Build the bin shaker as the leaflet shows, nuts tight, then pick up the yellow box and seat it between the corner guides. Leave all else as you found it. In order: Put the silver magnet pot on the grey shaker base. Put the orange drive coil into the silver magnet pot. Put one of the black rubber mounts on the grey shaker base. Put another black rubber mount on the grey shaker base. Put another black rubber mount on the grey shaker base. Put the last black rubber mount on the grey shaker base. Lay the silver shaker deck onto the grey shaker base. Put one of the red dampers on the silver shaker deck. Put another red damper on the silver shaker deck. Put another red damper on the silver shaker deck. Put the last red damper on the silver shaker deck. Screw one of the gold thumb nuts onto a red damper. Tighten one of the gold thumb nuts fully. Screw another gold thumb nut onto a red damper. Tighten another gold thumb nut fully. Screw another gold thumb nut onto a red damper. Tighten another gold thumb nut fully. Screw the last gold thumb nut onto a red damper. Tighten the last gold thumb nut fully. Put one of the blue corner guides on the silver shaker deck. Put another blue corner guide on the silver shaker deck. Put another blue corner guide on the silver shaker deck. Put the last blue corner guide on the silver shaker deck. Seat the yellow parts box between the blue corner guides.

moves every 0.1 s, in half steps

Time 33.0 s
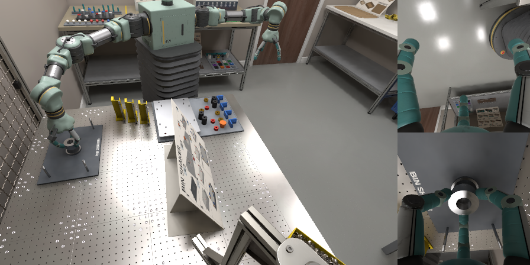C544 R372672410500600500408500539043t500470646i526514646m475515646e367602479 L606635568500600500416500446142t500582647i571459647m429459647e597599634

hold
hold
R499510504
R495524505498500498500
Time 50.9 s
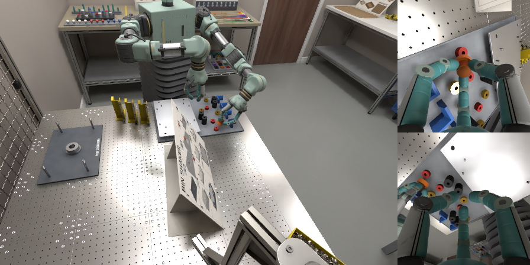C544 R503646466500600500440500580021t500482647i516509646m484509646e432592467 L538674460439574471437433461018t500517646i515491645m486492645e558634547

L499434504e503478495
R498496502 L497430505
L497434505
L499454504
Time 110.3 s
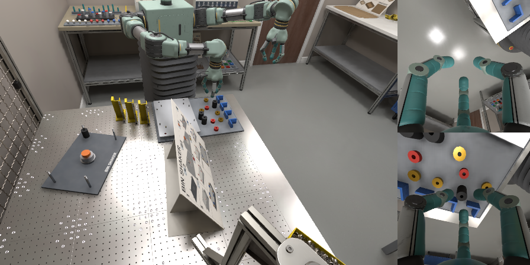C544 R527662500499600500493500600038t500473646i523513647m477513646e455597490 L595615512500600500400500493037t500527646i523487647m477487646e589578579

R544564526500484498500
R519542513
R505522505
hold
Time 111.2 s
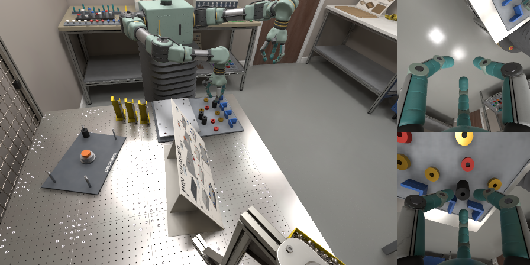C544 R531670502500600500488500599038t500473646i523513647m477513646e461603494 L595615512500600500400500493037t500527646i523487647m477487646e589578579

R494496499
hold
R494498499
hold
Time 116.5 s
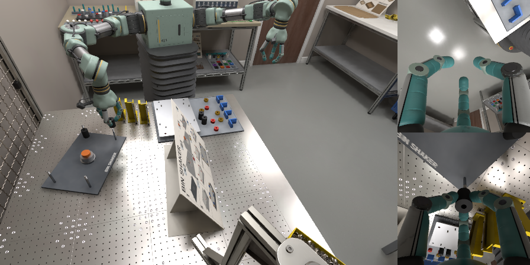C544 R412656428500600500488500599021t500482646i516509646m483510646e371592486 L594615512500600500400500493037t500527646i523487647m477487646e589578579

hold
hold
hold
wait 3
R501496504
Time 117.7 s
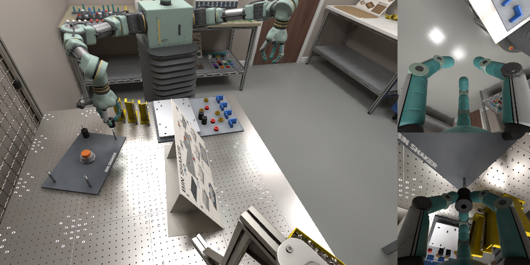C544 R412656428500600500488500599021t500482646i516509646m483510646e371592486 L594615512500600500400500493037t500527646i523487647m477487646e589578579

R497510505498500500500
R497520505496500501500
R497526505
R499522504496500501500
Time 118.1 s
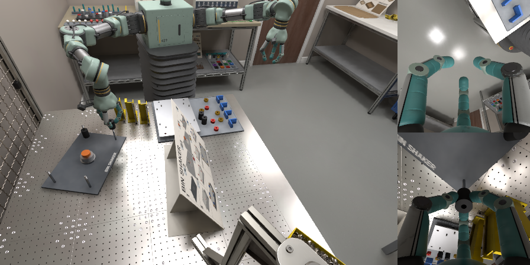C544 R412659428500600499488501599021t500482646i516509646m483510646e370593486 L594615512500600500400500493037t500527646i523487647m477487646e589578579

R498520502
R499524504
R501538504
R500554502
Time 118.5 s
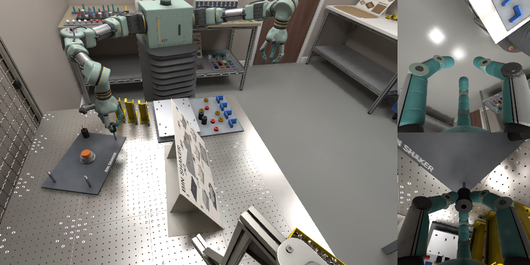C544 R412664428499600498488502599021t500482646i516509646m483510646e369596486 L594615512500600500400500493037t500527646i523487647m477487646e589578579

R500568502
R500570502
R500560502
R500542502i483491491m515492493
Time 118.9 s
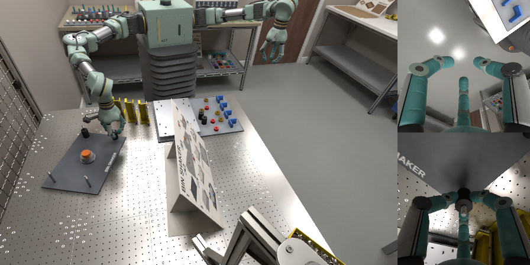C544 R412675428499600498488502599021t500482646i516509646m483510646e370602486 L594615512500600500400500493037t500527646i523487647m477487646e589578579

R499522504
hold
R499500504
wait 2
Rt500506497i492495496m508496496
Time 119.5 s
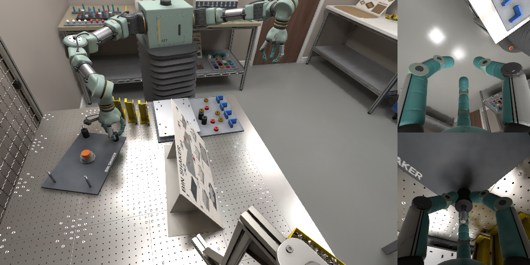C544 R412678428499600498488502599021t500482646i516510646m483509646e370603486 L595615512500600500400500493037t500527646i523487647m477487646e589578579

Rt500499500i499500500m501500500
Rt500499500i501501500m499501500
Rt500498500i502502500m498502500
Rt500497500i503502500m497502500
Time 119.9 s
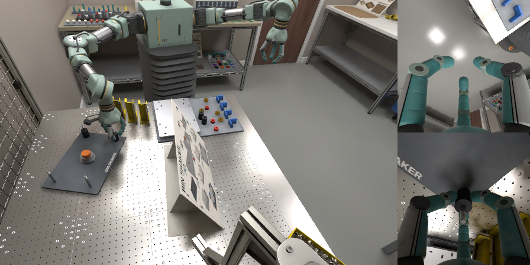C544 R412678429499600498488502599027t500479646i518511646m481511646e370603486 L595615512500600500400500493037t500527646i523487647m477487646e589578579

Rt500497500i503502500m497502500
Ri503502500
Rt500498500m498501500
Rt500498500i502501500
hold
R500484502i501500500
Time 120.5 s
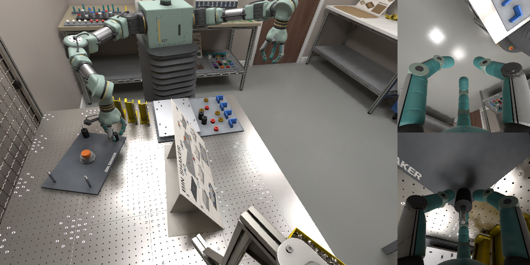C544 R412678429499600498488502599034t500475646i522513646m478513646e370603486 L594615512500600500400500493037t500527646i523487647m477487646e589578579

R500460502
R507428505500502500500
R516396511500504500500
R537380521500508500500t500498500i501500500m499501500
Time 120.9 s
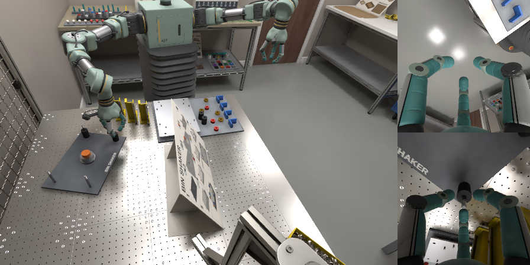C544 R413669429499600498489502599035t500475646i522513646m478513646e370599486 L594615512500600500400500493037t500527646i523487647m477487646e589578579

R557378532502514500500
R579390542502518500500
R597406548502520500500
R608426554502522500500
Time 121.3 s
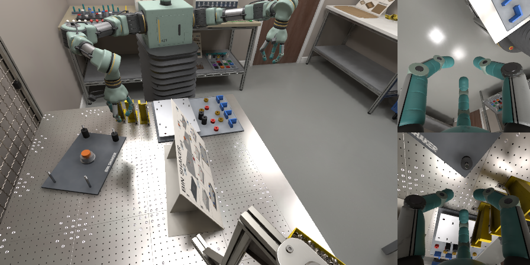C544 R424650434500600498498502600038t500473646i523513646m477513646e374589485 L594615512500600500400500493037t500527646i523487647m477487646e589578579

R617442559502522500500
R622456562502524500500
R626466563500524500500
R627478565502524500500
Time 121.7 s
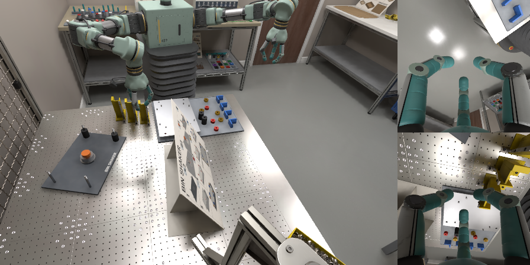C544 R444642443499600499511501599038t500473646i523513646m477514646e385585482 L595615512500600500400500493037t500527646i523487647m477487646e589578579

R627488565502524500500
R627498567502526498500
R629506565500526498500
R627514565500526498500
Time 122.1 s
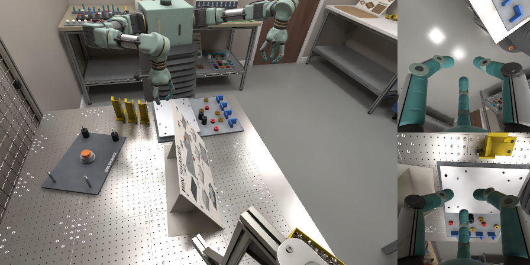C544 R463641452499600499524501597038t500473646i523513646m477514646e400585479 L595615512500600500400500493037t500527646i523487647m477487646e589578579

R627520565502524498500
R624528564502524498500
R622536562502524498500
R618548561500524500500
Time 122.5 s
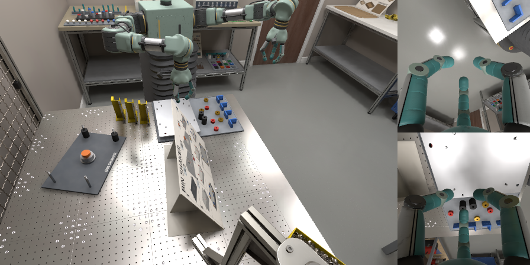C544 R488646463500600500539500592038t500473646i523513646m477514646e419589479 L595615512500600500400500493037t500527646i523487647m477487646e589578579

R613560558500524500500
R604574553500522498500
R591588548500520498500
R568590538502514498500
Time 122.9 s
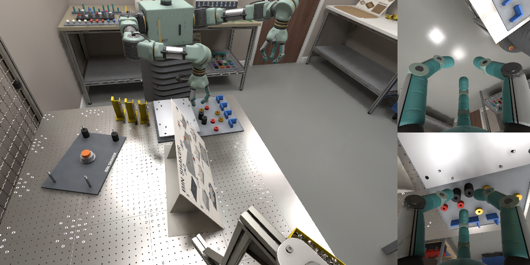C544 R504656471499600500550500587038t500473646i523513646m477514646e436597482 L595615512500600500400500493037t500527646i523487647m477487646e589578579

R541580525500510498500
R519558513
hold
hold
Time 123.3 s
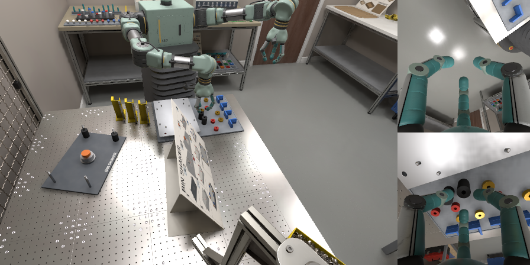C544 R512669475500600500555500584038t500473646i523513646m477514646e442605484 L595615512500600500400500493037t500527646i523487647m477487646e589578579

hold
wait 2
R496498501
hold
R494500499
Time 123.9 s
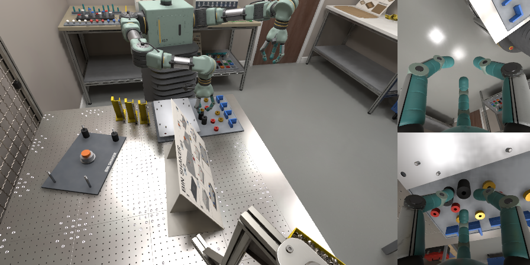C544 R512669475500600500555500584038t500473646i523513646m477514646e442605484 L595615512500600500400500493037t500527646i523487647m477487646e589578579

hold
hold
hold
R494518503
R495536505
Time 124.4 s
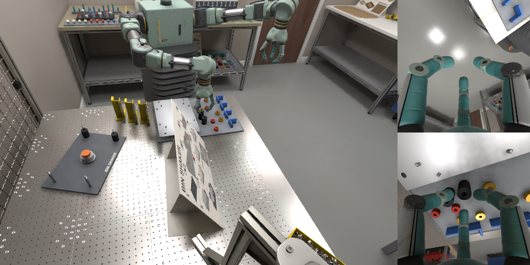C544 R512670475500600500555500584038t500473646i523513646m477514646e441606483 L595615512500600500400500493037t500527646i523487647m477487646e589578579

R495548505
R496542503
R496526503
R496512501
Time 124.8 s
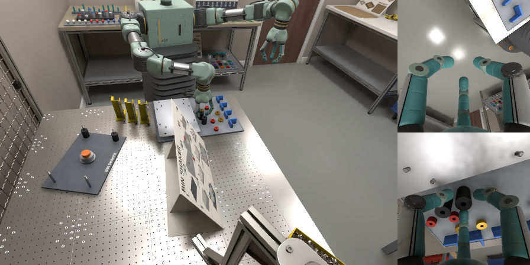C544 R511678475500600500555500584038t500473646i523513646m477514646e441611484 L595615512500600500400500493037t500527646i523487647m477487646e589578579

hold
Rt500503500i497498500m503498500
Rt500511500i490495500m510494500
Rt500511500i491495500
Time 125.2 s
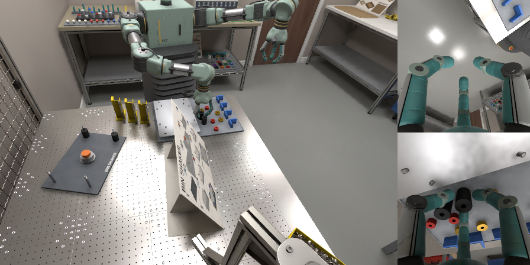C544 R511678475500600500555500584034t500475646i522512647m478513646e441611484 L595615512500600500400500493037t500527646i523487647m477487646e589578579

Rt500503499i495497498m504497498
Rt500505497i491495495m509495495
Rt500511494i485491491m515491491
hold
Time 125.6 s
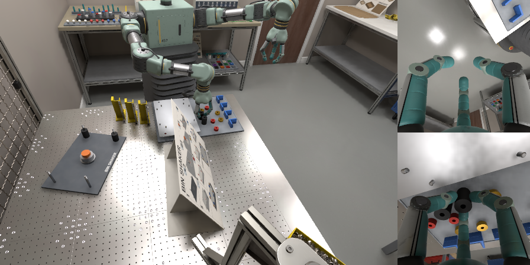C544 R511678475500600500555500584023t500480646i516509646m483509646e441611484 L595615512500600500400500493037t500527646i523487647m477487646e589578579

hold
hold
R498496502
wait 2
R494470501
R488444500
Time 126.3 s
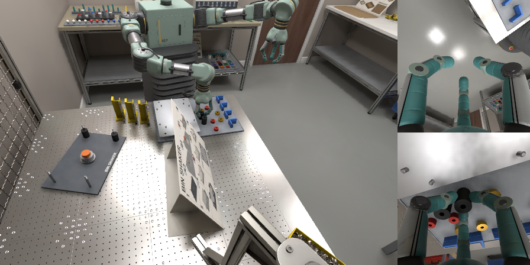C544 R511678475500600500555500584022t500480646i516509646m483509646e441611484 L595615512500600500400500493037t500527646i523487647m477487646e589578579

R471410497
R450390493
R424384488
R403392484
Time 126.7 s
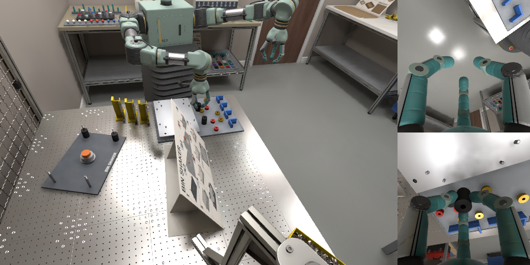C544 R505662474501600500555500584022t500480646i516509646m483509646e434600481 L595615512500600500400500493037t500527646i523487647m477487646e589578579

R386406481
R378418481
R371428478
R368438479
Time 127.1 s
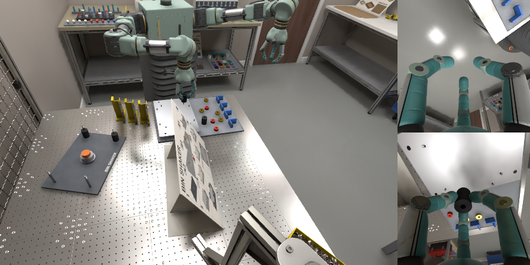C544 R486647471501600500555500584022t500480646i516509646m483509646e415591478 L595615512500600500400500493037t500527646i523487647m477487646e589578579

R363448478
R359454478
R357462477t500511495i487491493m515493493
R357466475
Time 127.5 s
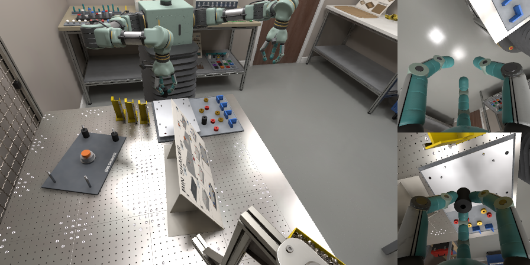C544 R463640467501600500555500584022t500480646i516509646m483509646e393586480 L595615512500600500400500493037t500527646i523487647m477487646e589578579

R357472475
R357478475
R355482477
R355488475
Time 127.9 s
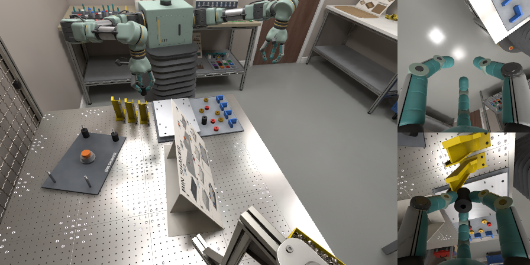C544 R439636463501600500555500584022t500480646i516509646m484509646e372584487 L595615512500600500400500493037t500527646i523487647m477487646e589578579

R355492477
R355496477
R355500475
R355506475
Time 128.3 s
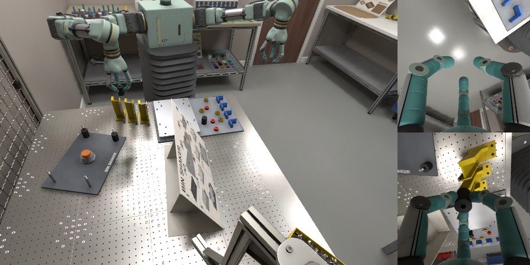C544 R415635459501600500555499584022t500480646i516509646m484509646e355586496 L594615512500600500400500493037t500527646i523487647m477487646e589578579

R357514475
R359522476
R361532478
R365542477
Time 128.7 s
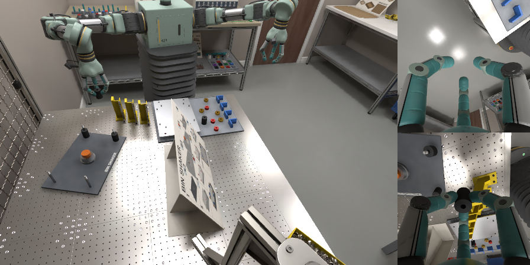C544 R394638456501600500555499584022t500480646i516509646m484509646e343590506 L594615512500600500400500493037t500527646i523487647m477487646e589578579

R374558480498498502500
R389572483
R420574489
R454564495
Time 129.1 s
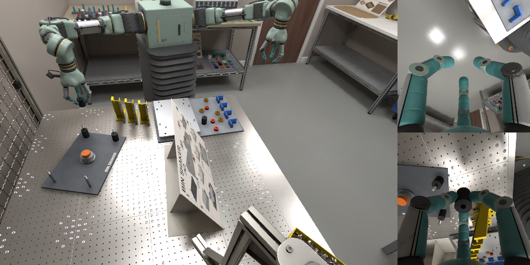C544 R372650452501600500554499584022t500480646i516509646m484509646e336596513 L594615512500600500400500493037t500527646i523487647m477487646e589578579

R481540498
R494518501
hold
hold
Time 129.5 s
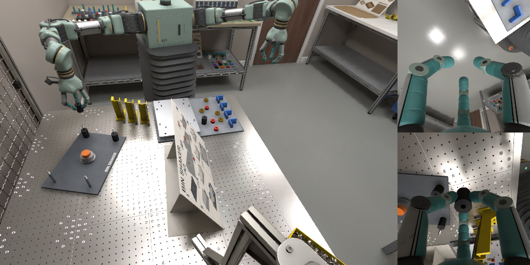C544 R369656452500600500554500584022t500480646i516509646m484509646e336598514 L594615512500600500400500493037t500527646i523487647m477487646e588578579

hold
hold
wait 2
R505496503
hold
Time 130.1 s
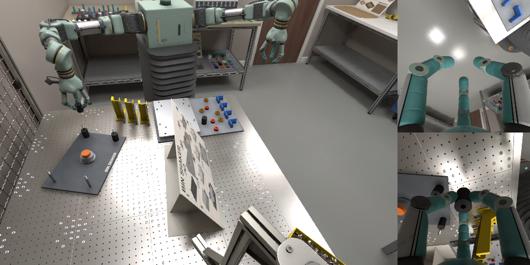C544 R370656452500600500554500584022t500480646i516509646m484509646e335598514 L594615512500600500400500493037t500527646i523487647m477487646e588578579

hold
hold
hold
B500497504
R500496502i487492493m513492492 B499489514
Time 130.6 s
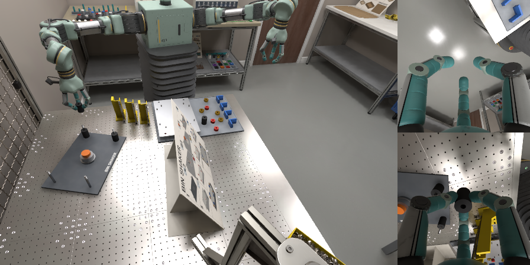C544 R370655451500600500554500584022t500480646i516509646m484509646e336598513 L594615512500600500400500493037t500527646i523487647m477487646e588578579

B498478528
B497466543
B497456556
B497448566
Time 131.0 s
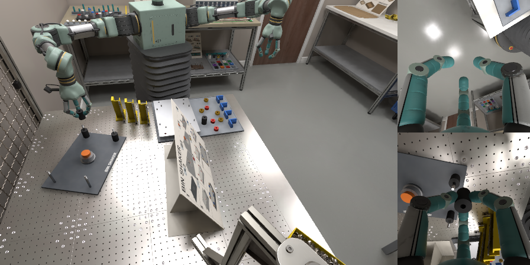C544 R376655438500600500544500590022t500480646i516509646m484509645e334598496 L592615525499600500402499481037t500527646i523487647m477487646e578578590

B497442572
B497440575
B498441575
B498445571
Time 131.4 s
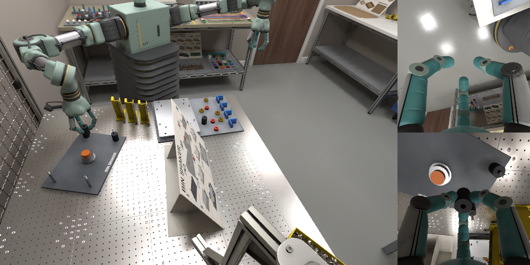C544 R392656412500600500521500598022t500480646i516509646m483509645e337598463 L580614548500600500409500458037t500527646i523487647m477487646e555578607

B498450563
B498458553
B498468540
B498481525
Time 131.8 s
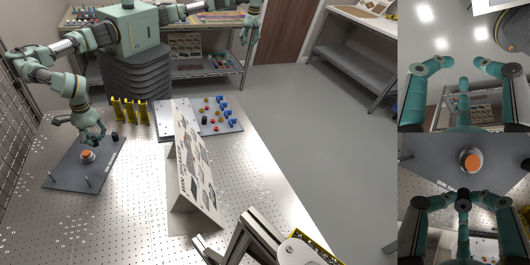C544 R404656399500600500507500600022t500480646i516509646m483509645e344598439 L572615559500600500416500446037t500527646i523487647m477487646e536578616

B499492510
hold
hold
hold
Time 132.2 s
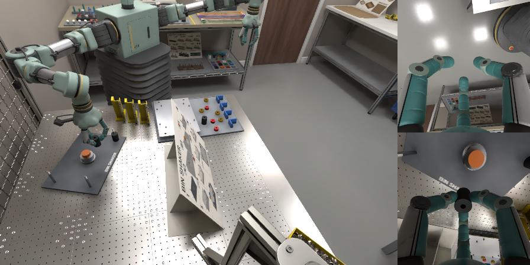C544 R406655399500600500506500600022t500480646i516509646m483509645e345598436 L572615562500600500416499445037t500527646i523487647m477487646e534578617

Rt500512494m513493493
hold
hold
hold
